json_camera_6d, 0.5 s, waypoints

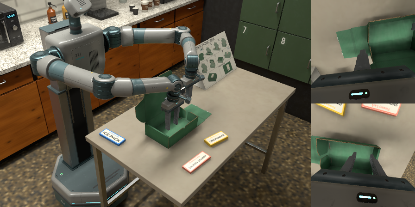R 86 114 1673, -2 82 57, -68 41 -61, 54. L 190 -13 1843, -3 84 55, -68 39 -62, 0. Base. Camera 1155, 1 -82 -57
{"right": {"position": [0.086, 0.114, 1.673], "rotation": [0.734, 0.399, -0.550, -0.679, 0.412, -0.608], "gripper": 0.054}, "left": {"position": [0.190, -0.013, 1.843], "rotation": [0.733, 0.390, -0.557, -0.679, 0.388, -0.623], "gripper": 0.000}, "base": [0.000, 0.000, 0.000]}

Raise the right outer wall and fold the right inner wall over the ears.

{"right": {"position": [0.109, 0.176, 1.740], "rotation": [0.734, 0.393, -0.554, -0.679, 0.413, -0.607], "gripper": 0.054}, "left": {"position": [0.187, -0.014, 1.847], "rotation": [0.734, 0.397, -0.551, -0.679, 0.412, -0.608], "gripper": 0.000}, "base": [0.000, 0.000, 0.000]}
